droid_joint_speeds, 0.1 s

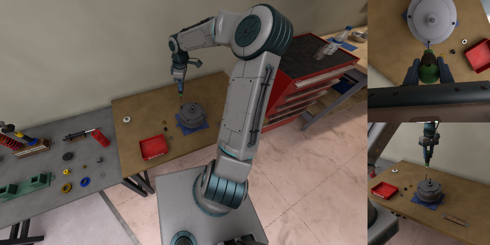R joints 31 35 47 97 -29 62 -41, 573 20 278, -2 -2 -100, -92 39 1, 31. Torso joints 596. Base. Head -12 55. Camera -6 134 796, 55 -12 -82, -22 -98 0

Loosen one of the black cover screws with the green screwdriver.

[-0.38, -0.13, -0.57, -0.06, 0.41, -0.01, 1.88, 0.81, 0.000, 0.000, 0.000, 0.00, 0.00, 0.00]
